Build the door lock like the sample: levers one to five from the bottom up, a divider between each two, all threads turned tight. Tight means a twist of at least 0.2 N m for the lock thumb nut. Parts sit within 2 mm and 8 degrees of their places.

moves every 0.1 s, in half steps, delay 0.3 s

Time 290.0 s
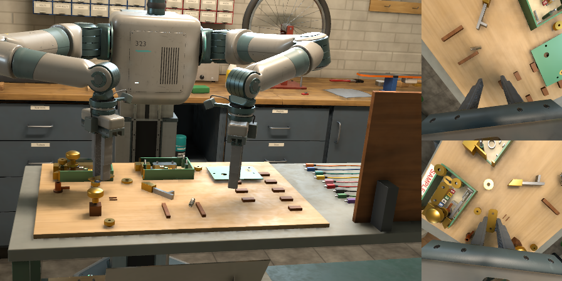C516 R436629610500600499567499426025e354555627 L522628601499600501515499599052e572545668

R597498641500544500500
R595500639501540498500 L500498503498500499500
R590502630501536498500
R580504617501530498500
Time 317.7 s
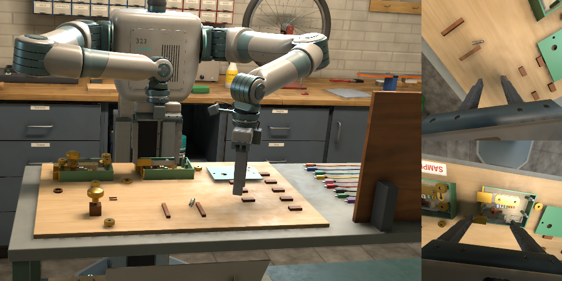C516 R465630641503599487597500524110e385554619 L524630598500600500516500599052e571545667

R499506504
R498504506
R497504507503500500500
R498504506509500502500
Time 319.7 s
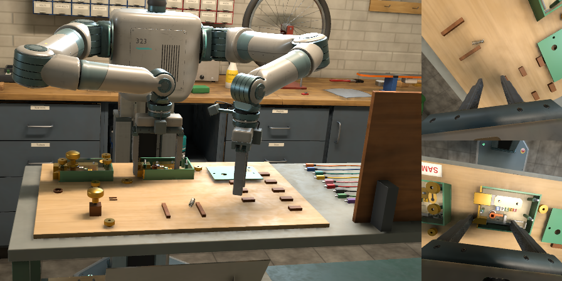C516 R466639642500600500597500523110e385561620 L524630598500600500516500599052e571545667

R499500502500500500510
R499500502500500500508
hold
R499498502
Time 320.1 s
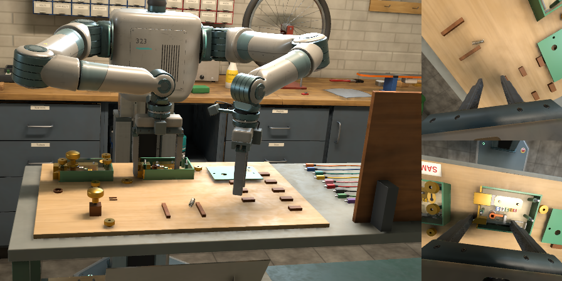C516 R466639642500600500597500523119e384562620 L524630598500600500516500599052e571545667

R499496502
R500484503
R499466502
R498438496
R494412482500498500500
R488402449
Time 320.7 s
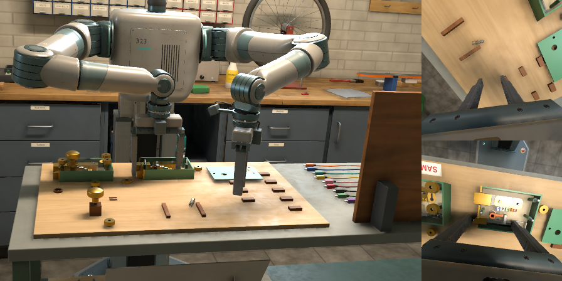C516 R466638641500600500597500523118e384561620 L524630598500600500516500599052e571545667

R478408413500496500460
R469428377500496500460e450456508
R464448357500494500460
R461468345500494500460
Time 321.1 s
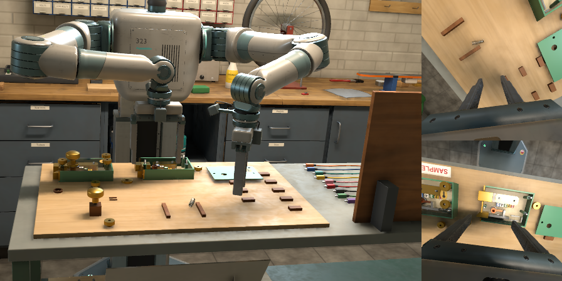C516 R465625637500600500597500524118e381552620 L524630598500600500516500599052e571545667

R461480342497494500460 L499496502
R461492339497494500500 L493490502
R461498339497494500500 L482484503
R461506339497494500500 L455480502
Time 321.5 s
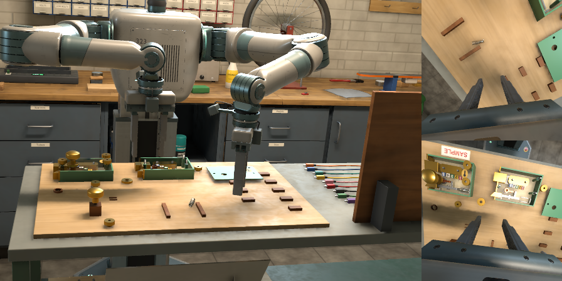C516 R460617614500600501596500527037e374548621 L524630598500600500516500599052e571545667

R461512339497494500500 L426482499
R461524342497494500500 L394490497
R462538348497494500500 L377498496
R466554367 L380512495
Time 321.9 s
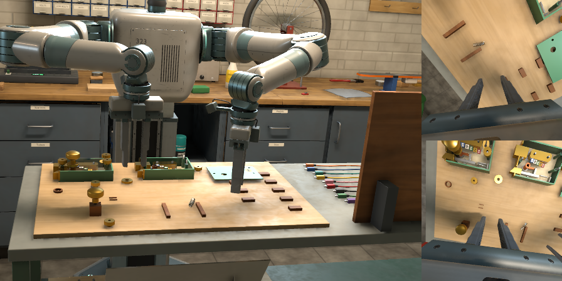C516 R454617588500600501595499531036e375550621 L520628598500600500516500599052e568544665

R473568390497496500500 L394524497
R482572426 L423538499
R491570454 L450542501
R496558479496498502500 L475540503
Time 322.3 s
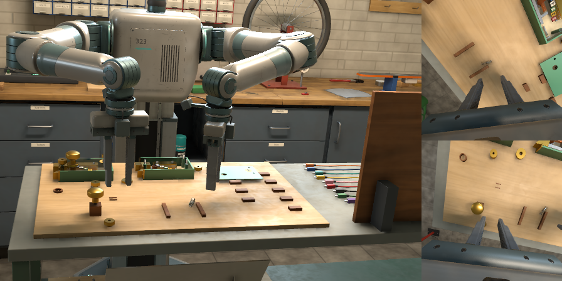C516 R448623564501600502594499533036e384554620 L502628597500600500516500599052e556545659

R501542493 L489530504
hold
R500510503
R500502503
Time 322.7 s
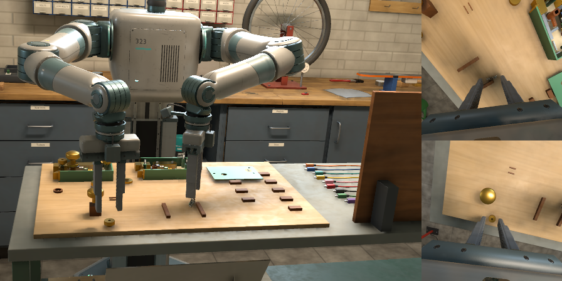C516 R446634556500600501594499535036e389560619 L493635597500600500516500599052e552549656

hold
hold
hold
hold
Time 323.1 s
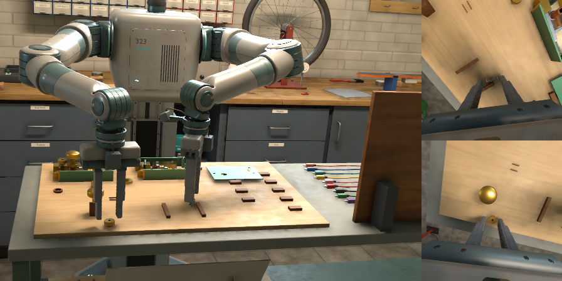C516 R446636556500600500594500535036e389561619 L493637597500600500516500599052e552549656

hold
L502498501
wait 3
L502504504500498500500
L505508504500494500500
L505516504
L503520503
L502518504
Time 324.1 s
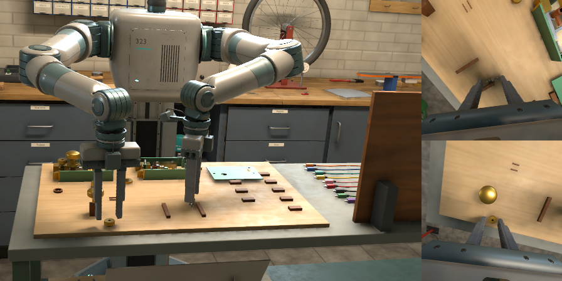C516 R446636556500600500594500535036e389561619 L493637597500600500515500599052e552550656

L500514503
hold
hold
hold
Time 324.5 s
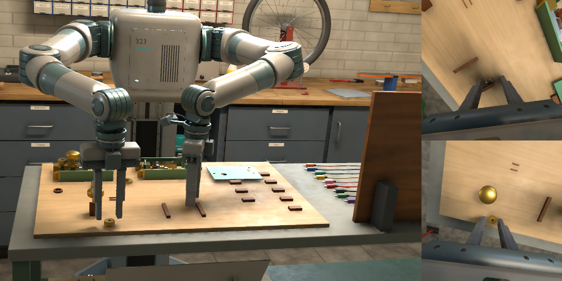C516 R446636556500600500594500535036e389561619 L494640597500600500513500599052e552552656

L500498503500500500477
hold
hold
hold
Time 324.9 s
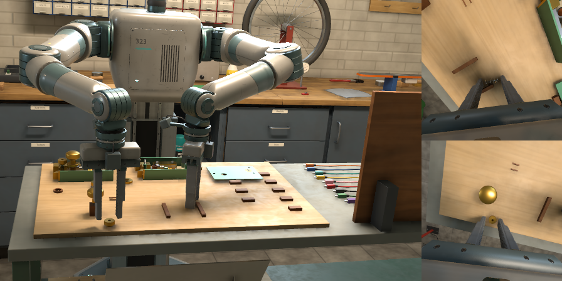C516 R446636556500600500594500535036e389561619 L494641597500600500513500599047e552552656

L501494506e494494498
Re510498500 L499486507
L496484517
L490488528
L489498532
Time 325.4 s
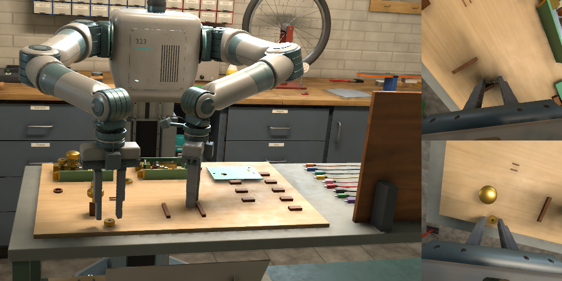C516 R446636556500600500594500535036e389561619 L494641597500600500513500599039e552551656

L493506525
L497508513
L499508507
hold
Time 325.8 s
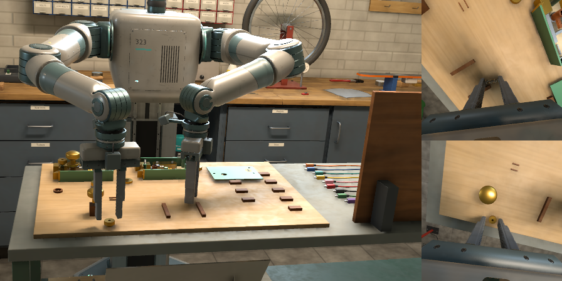C516 R446636556500600500594500535036e389560619 L492639601500600500513500599039e553549657

hold
hold
L500498503499500502513
hold
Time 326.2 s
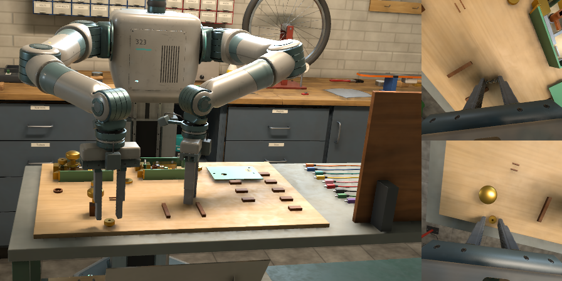C516 R446636556500600500594500535036e389560619 L492641601500600500513500599039e553550657

hold
L500496503
L500486503
L500476503500496500500
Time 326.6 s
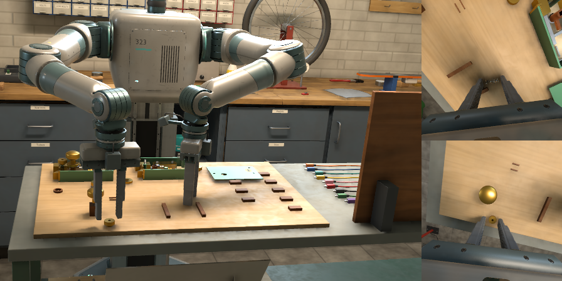C516 R446636556500600500594500535036e389560619 L492641602500600500513500599052e553550657

L500472503500480500500
L500476503500460500500
L500482503500436500500
L502488501500418500472
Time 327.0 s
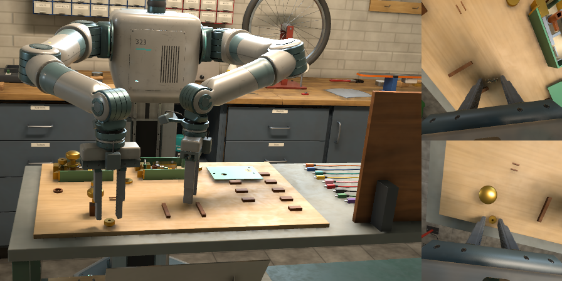C516 R446636556500600500594500535036e389560619 L492638602500600500511500599052e554548657

L500490503500406500500
L499492502500402500500
L499492502500402500500
L500492503500402500500
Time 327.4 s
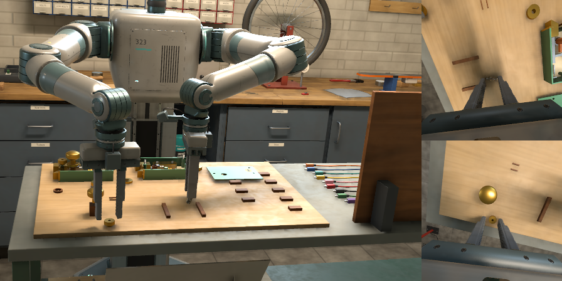C516 R446636556500600500594500535036e389560619 L492636602500600500471500596024e554547657

L500492503500402500500
L500494503500406500500e491486498
L502496501500414500500
L502498501500424500500
